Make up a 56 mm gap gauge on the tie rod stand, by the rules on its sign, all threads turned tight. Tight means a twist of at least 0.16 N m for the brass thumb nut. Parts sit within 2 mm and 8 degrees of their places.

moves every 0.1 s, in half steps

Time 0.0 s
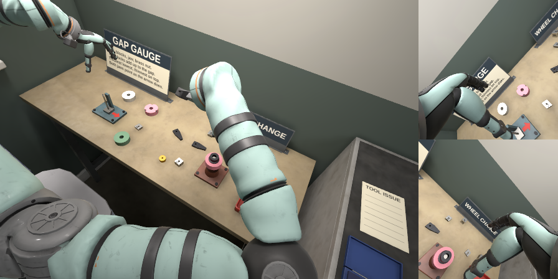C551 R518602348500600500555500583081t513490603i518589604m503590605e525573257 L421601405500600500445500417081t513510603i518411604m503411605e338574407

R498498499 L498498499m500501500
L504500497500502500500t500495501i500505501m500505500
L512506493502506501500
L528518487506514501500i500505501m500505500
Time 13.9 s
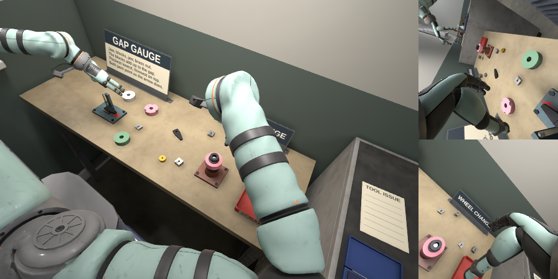C551 R529602337500600499560500580081t513490603i518589604m503590605e533573245 L424633411526591533414505551068t513501605i518421605m503421605e325585395

B508444460
B508441458
B508442459
B507446462
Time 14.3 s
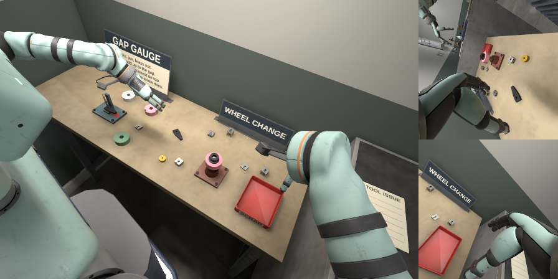C551 R559602307500600500569500572081t513490603i518589604m503590605e550573217 L464632393529591530421505562068t513501605i518421605m503421605e361585390

L494498499 B506454467
B505465475
B504478484
B502491493
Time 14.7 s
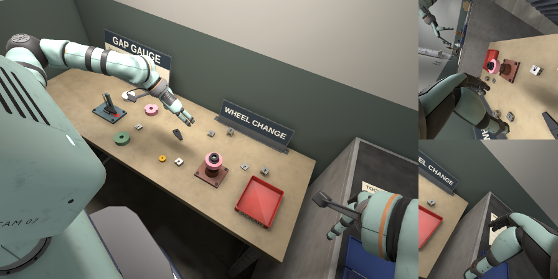C551 R576603285499600500575500566081t513490603i518589604m503590605e558573197 L487632379531591528427504568068t513501605i518421605m503421605e384585385

hold
R490494506
hold
hold
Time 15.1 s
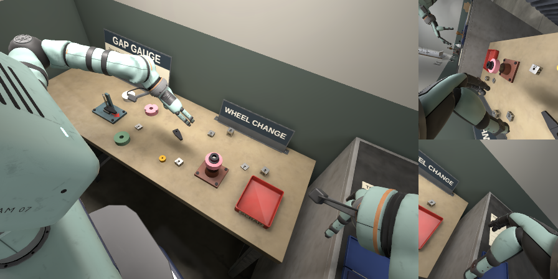C551 R574602287500600500575500566081t513490603i518589604m503590605e558573197 L486633380532591527427505568068t513501605i518421605m503421605e385585385

hold
hold
hold
hold
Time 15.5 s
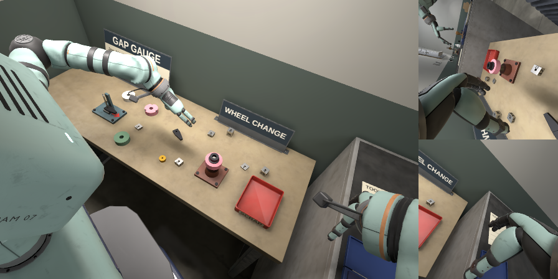C551 R575602286500600500575500566081t513490603i518589604m503590605e558573197 L487632379531591527427505568068t513501605i518421605m503421605e385585385

hold
L510500494t500498500i500502500m500503500
L527504486499500502500t500492500i500508500m500509500
L550512480497500505500t500488500i500512500m500512500
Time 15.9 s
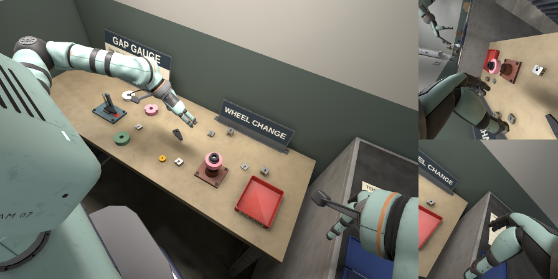C551 R575602286500600500575500566081t513490603i518589604m503590605e558573197 L489633378531591527427505568063t513499605i518423605m503424605e388587387

L571520472496500505500t500489500i500512500m500511500
L584522467496500505500t500496500i500505500m500505500
L591522464495498506500t500497500i500504500m500503500
L592524460495498506500t500497500
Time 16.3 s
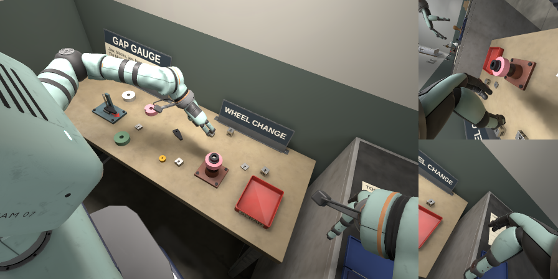C551 R575602286500600500575500566081t513490603i518589604m503590605e558573197 L507639372526594523426504568044t513490605i518433605m503434605e408596390

L592524460495500506500t500501500i500501500m500500501
L592524460495500506500t500496500i500503500m500502500
L593526463495500506500t500498500i500501500m500501500
L593526463496500505500t500496499i500503499m500502499
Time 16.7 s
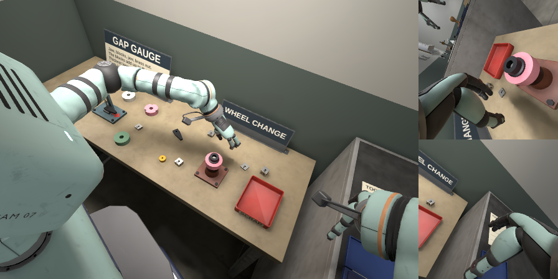C551 R575602286500600500575500566081t513490603i518589604m503590605e558573197 L528645363520596519426502568039t513487605i518436605m503435605e432603387

L593524463496498505500t500499500i500499500m500499500
L593524463495498506500m500499500
L592524462496500505500m500499500
L586524464496500505500
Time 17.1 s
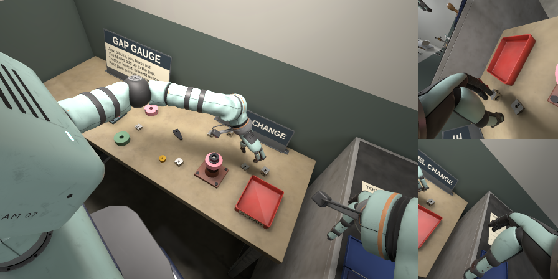C551 R575602286500600500575500566081t513490603i518589604m503590605e558573197 L549652355515598515426501567038t513486605i518436605m503435605e455606376

L576520470496498505500
L554514479
L531506486500500500500
L512500494
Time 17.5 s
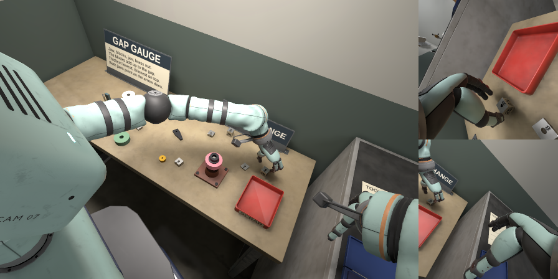C551 R575602286500600500575500566081t513490603i518589604m503590605e558573197 L562656350511599513426500567038t513486605i518435605m503435605e469607363

hold
hold
hold
hold
hold
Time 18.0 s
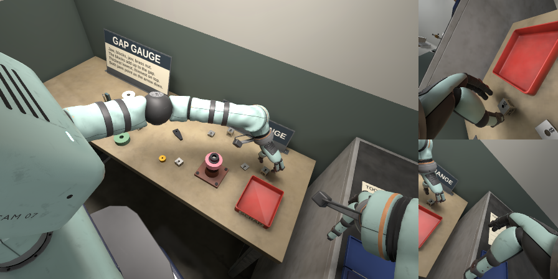C551 R575602286500600500575500566081t513490603i518589604m503590605e558573197 L563656350511598513426500567038t513486605i518435605m503435605e469607362

hold
hold
L495496502
hold
hold
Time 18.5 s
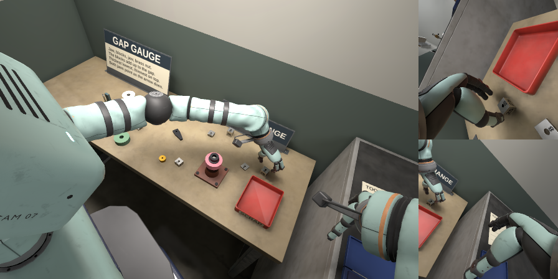C551 R575602286500600500575500566081t513490603i518589604m503590605e558573197 L563656350512598513426500567038t513486605i518435605m503435605e469607362

L498496499
L498502499
L496512498
L496526498
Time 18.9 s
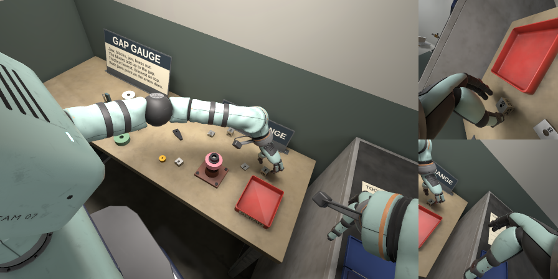C551 R575602286500600500575500566081t513490603i518589604m503590605e558573197 L563658350511598513426500567038t513486605i518435605m503435605e469608362

L499538497
L499538497
L496526498
L496512498
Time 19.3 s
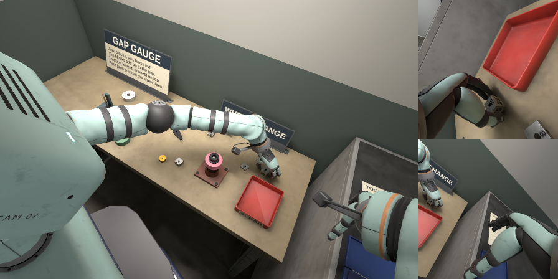C551 R575602286500600500575500566081t513490603i518589604m503590605e558573197 L563666349512598513426500567038t513486605i518435605m503435605e470612359

hold
L496498500
Lt500497500i500503500m500502500
Lt500491500i500509500m500508500
L496496500t500489500i500512500m500511500
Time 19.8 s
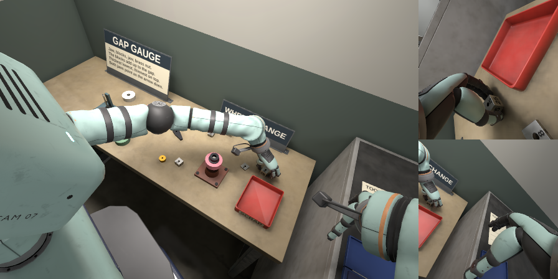C551 R575602286500600500575500566081t513490603i518589604m503590605e558573197 L563666350512598513426500567029t513481605i518440606m503439605e470612358

Lt500498499i500502499m500501500
Lt500493498i500504498m500501499
Lt501487497i499507498m500502499
Lt501483496i499510498m500505499
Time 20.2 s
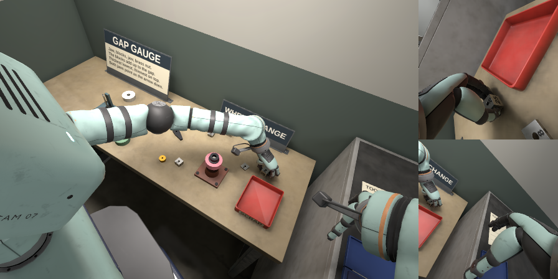C551 R575602286500600500575500566081t513490603i518589604m503590605e558573197 L563666350512598513426500567020t513476604i518444605m503442604e470612359

Lt501486496i499510498
Lt501486496i500512497m500505499
hold
hold
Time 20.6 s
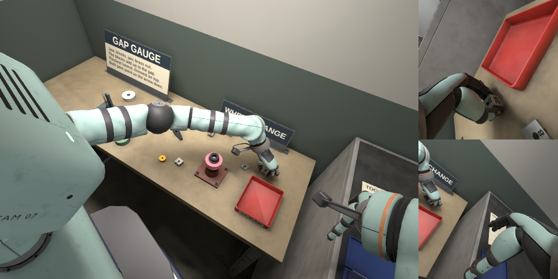C551 R575602286500600500575500566081t513490603i518589604m503590605e558573197 L563666350512598513426500567019t513476604i518445605m503443605e470612359

L496486498
L496470498
L496446500
L496424500498502499500e500460518
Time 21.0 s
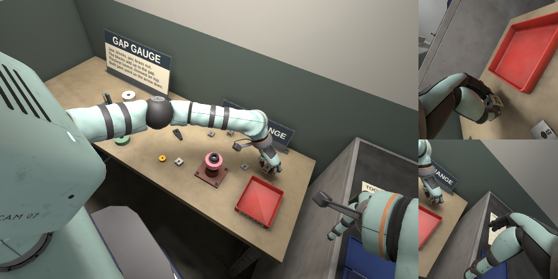C551 R575602286500600500575500566081t513490603i518589604m503590605e558573197 L563658350512598513426500567019t513476604i518445605m503443605e470610361

L496410500e500450518
L496404498
L496408498
L496418500
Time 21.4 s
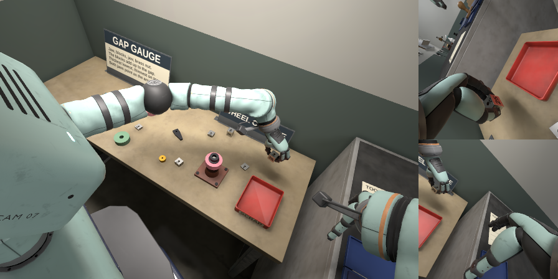C551 R575602286500600500575500566081t513490603i518589604m503590605e558573197 L563639350512598512426500568019t513476604i518445605m503443605e469599365

L496440500
L496464500
L497482501
L498492499
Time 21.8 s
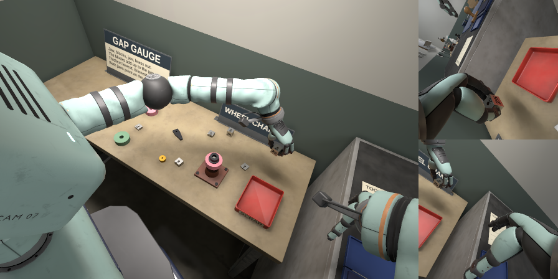C551 R575602286500600500575500566081t513490603i518589604m503590605e558573197 L563632350512599512426500568019t513476604i518445605m503443605e470594365

L496496498
hold
B500500501
B499505510
B497513527
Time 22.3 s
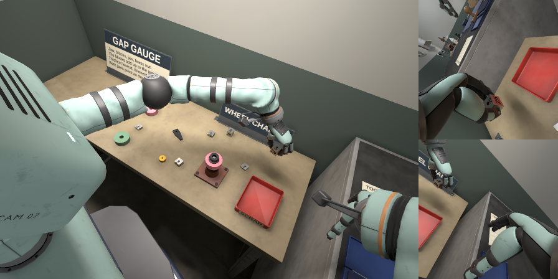C551 R575602287499600500574500567081t513490603i518589604m503590605e558573199 L562633351511599513426500567019t513476604i518445605m503443605e468594366

B496521543
B494526554
B494528558
B494526555
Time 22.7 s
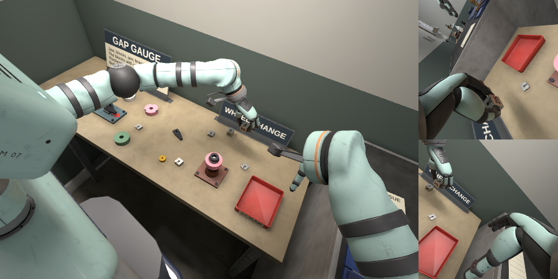C551 R558602316500600500563500578081t513490603i518589604m503590605e557573225 L536633377510599514416501554019t513476604i518445605m503443605e441595376

B495521544
B497513528
hold
hold
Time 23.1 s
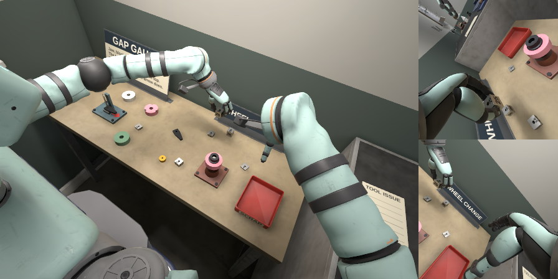C551 R547602330500600500556500583081t513490603i518589604m503590605e555573239 L519632388509599515412501547019t513476604i518445605m503443605e426594379

hold
L498496499
hold
hold
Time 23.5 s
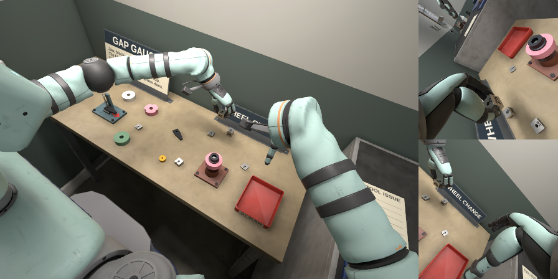C551 R549602329500600500556500583081t513490603i518589604m503590605e555573239 L521633388508599515412500547019t513476604i518445605m503443605e426594379

hold
hold
L487498500
L468498507
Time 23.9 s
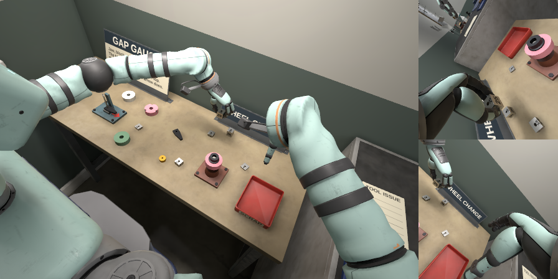C551 R548602329500600500556500583081t513490603i518589604m503590605e555573239 L520633388508599515412500547019t513476604i518445605m503443605e425595380

L442498514
L418500518
L403502522500502500500
L398502524
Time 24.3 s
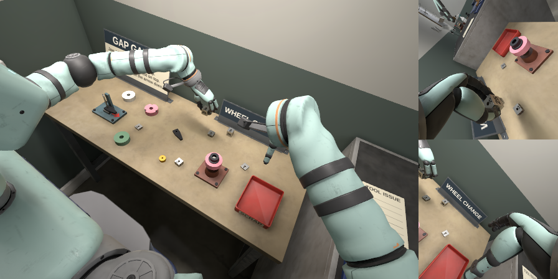C551 R548602329500600500556500583081t513490603i518589604m503590605e555573239 L504633392509598515412501547019t513476604i518445605m503443605e409597387

L395502525
L395502525499502502500
L395502525t503486495
L397502526
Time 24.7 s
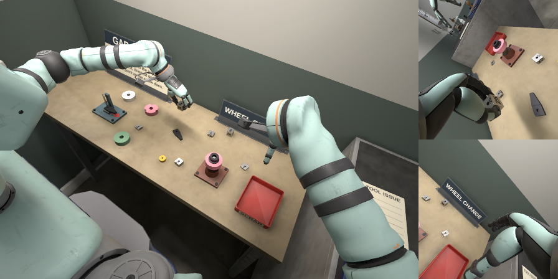C551 R548602329500600500556500583081t513490603i518589604m503590605e555573238 L481634397509598515412500548019t513476604i518445605m503443605e387598391

L395502525e410494497
L395504525499502502500e413492492
L395502525e416492486
L397502526e420494482
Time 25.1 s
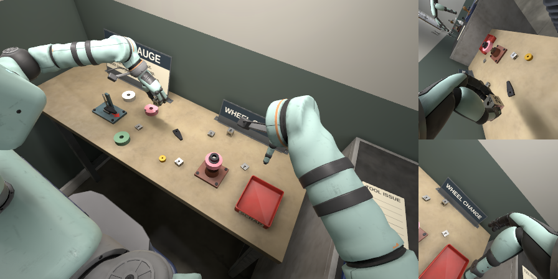C551 R548602329500600500556500583081t513490603i518589604m503590605e555573239 L459636403509598515413500549019t514476604i518445605m503444605e366597389

L397502526499502502500t500486496e422486478
L397504526
L397502526
L395500525500502500500
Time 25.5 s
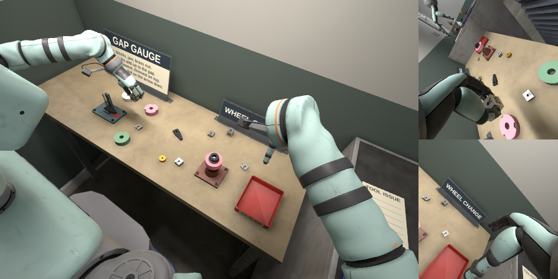C551 R548602329500600500556500583081t513490603i518589604m503590605e555573239 L436637409509598515413500549019t513476604i518445605m503444605e349593383

L396502523
L398502524
L404502525
L416502522
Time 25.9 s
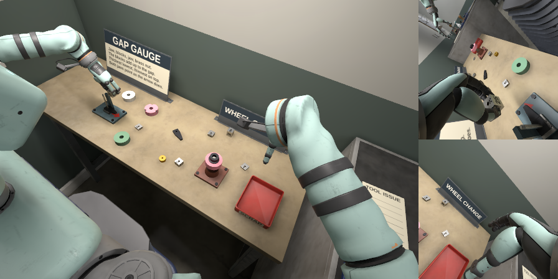C551 R548602329500600500556500583081t513490603i518589604m503590605e555573239 L414638415509598515413500550019t513476604i518445605m503444605e336588375

L440500513499502502500
L463498507
L481498502
hold
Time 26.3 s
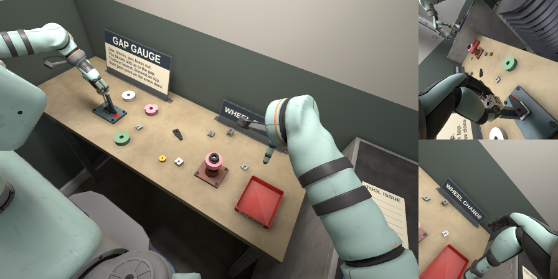C551 R548602329500600500556500583081t513490603i518589604m503590605e555573239 L404639417509599515414500551019t513476604i518445605m503444605e333585372

hold
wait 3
L502496496
hold
hold
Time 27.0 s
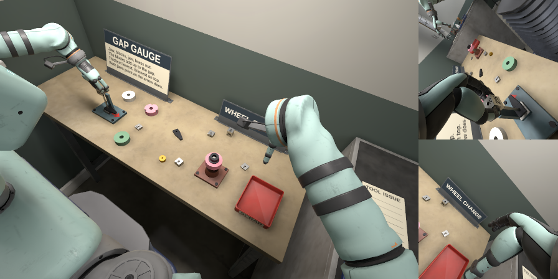C551 R548602329500600500556500583081t513490603i518589604m503590605e555573239 L405639417509599515414500551019t513476604i518445605m503444605e333586372

hold
L499504497500498500500
L498510499
L500516500
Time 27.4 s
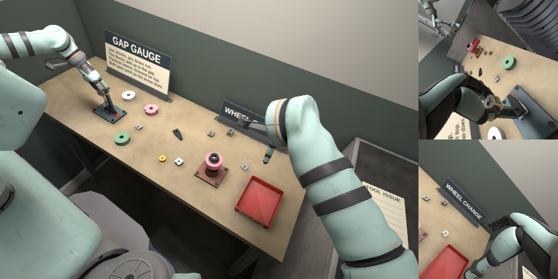C551 R548602329500600500556500583081t513490603i518589604m503590605e555573239 L405641417508599515413500550019t513476604i518445605m503444605e333586372

L501524498
L499534497
L499544497
L499552497
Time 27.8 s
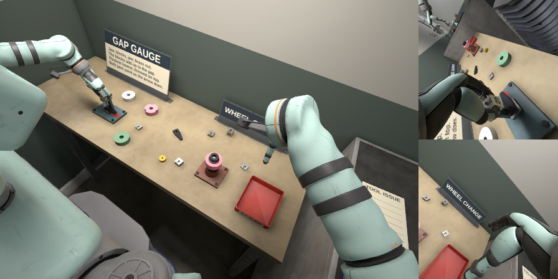C551 R548602329500600500556500583081t513490603i518589604m503590605e555573239 L405650417508599514413500550019t513476604i518445605m503444605e334591373

L499552497
L499536497e508518506
L499520497t502489497i499508497m500503498
L499506497t501496499i500503499m500501499
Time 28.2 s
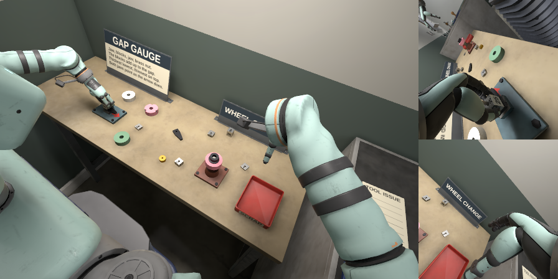C551 R548602329500600500556500583081t513490603i518589604m503590605e555573239 L405658417508599514413500550020t513476604i518445605m503444605e334595374

Lt500501500i500499500m500499500
Lt500501500i500499500
Lt500502500i500498500m500498500
Lt500502500i500498500m500497500
Lt500506500i500494500m500494500
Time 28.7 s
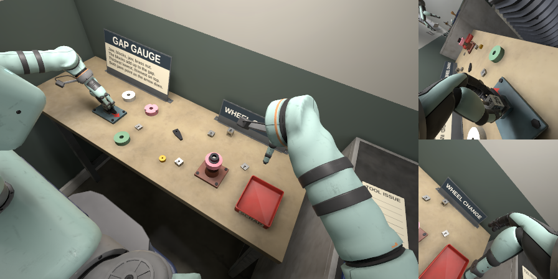C551 R548602329500600500556500583081t513490603i518589604m503590605e555573239 L405658417508599515413500550025t513479604i518442605m503442605e335595374

Lm500496500
hold
hold
hold
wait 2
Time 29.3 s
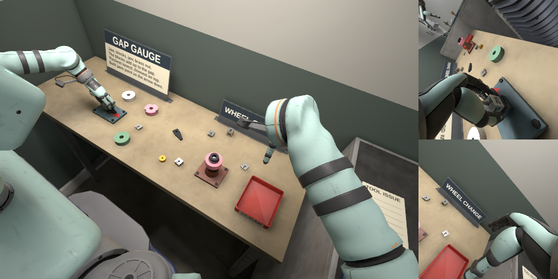C551 R548602329500600500556500583081t513490603i518589604m503590605e555573239 L405658417508599515413500550034t513484604i518437605m503438605e335595374

L499484497
L499468497
L502442496
L505420494t500502500i500498500m500498500
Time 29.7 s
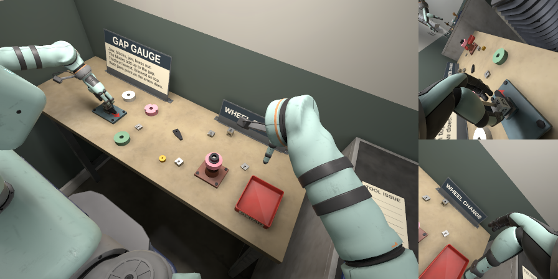C551 R548602329500600500556500583081t513490603i518589604m503590605e555573239 L405651417508599515413500550034t513484604i518437605m503438605e334591373

L520420481
L543432465497502501500
L565466449495506502500
L578500440495506502500
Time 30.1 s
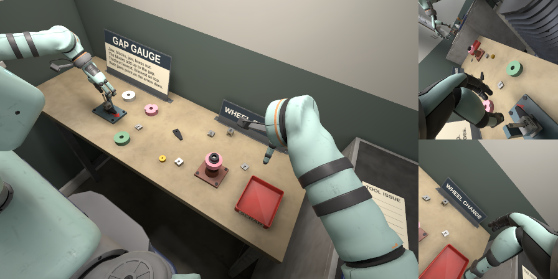C551 R548602329500600500556500583081t513490603i518589604m503590605e555573239 L414638410508599513414500552038t513486604i518435605m503436605e335587374

L580516439496506503500
L581520437496506503500e543532530
L581518437495506502500e550532531
L580516436496506500500e554532530
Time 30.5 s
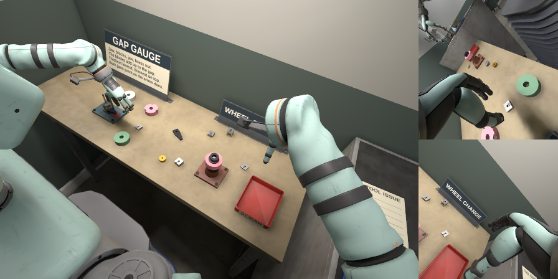C551 R548602329500600500556500583081t513490603i518589604m503590605e555573239 L432643397505599509417499555038t513486604i518435605m503436605e344594381

L580518436497508501500
L581518437496508503500
L581518437496506503500
L581520437495506502500
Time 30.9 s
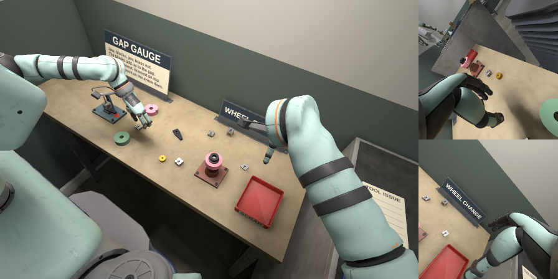C551 R548602329500600500556500583081t513490603i518589604m503590605e555573239 L450648383503600507420499560038t513486604i518435605m503436605e360601387

L580518436496506500500
L579518438497506501500
L579518438496506503500
L579518438496506503500
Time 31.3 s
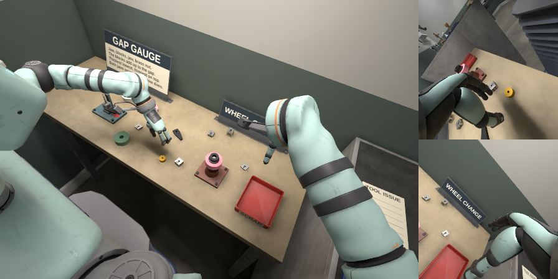C551 R548602329500600500556500583081t513490603i518589604m503590605e555573239 L469652369501600503423499564038t513486604i518435605m503436605e379608389

L574518442497506501500
L566514450496504500500
L547510463
L526504477500502500500
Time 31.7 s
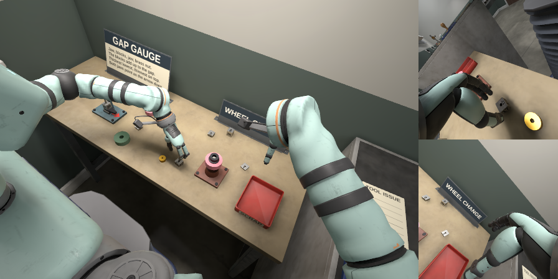C551 R548602329500600500556500583081t513490603i518589604m503590605e555573239 L483656358500600500425500566038t513486604i518435605m503436605e396612388

L510500489
hold
L496498500499500497500
hold
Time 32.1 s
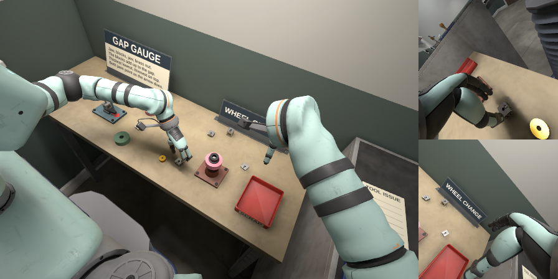C551 R548602329500600500556500583081t513490603i518589604m503590605e555573239 L485657357500600500426500567038t513486604i518435605m503436605e397612387

hold
L498496499
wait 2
L496496500
hold
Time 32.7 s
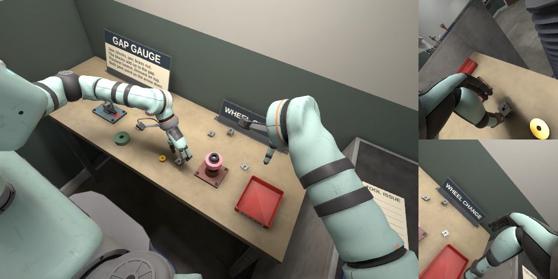C551 R548602329500600500556500583081t513490603i518589604m503590605e555573239 L485656357500600500426500567038t513486604i518435605m503436605e397612387

L497498501
hold
hold
L496508498500498500500
